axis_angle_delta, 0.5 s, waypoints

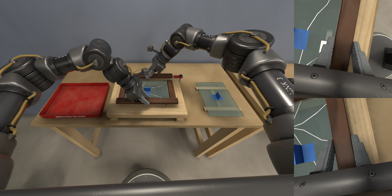R 670 -31 92, 3 59 -80, 100 -5 0, 31. L 473 -17 93, -3 -55 -83, -100 5 0, 31. Base. Head -2 50. Camera 127 -3 520, 64 -3 -77, -4 -100 0

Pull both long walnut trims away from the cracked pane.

right position: 3.0 -0.1 -0.3; rotation: -0.94 0.34 -0.03 0.4; gripper: 0.0
left position: -3.1 0.2 -0.3; gripper: 0.0
base: 0.0 0.0 0.0
head: 0.1 0.0
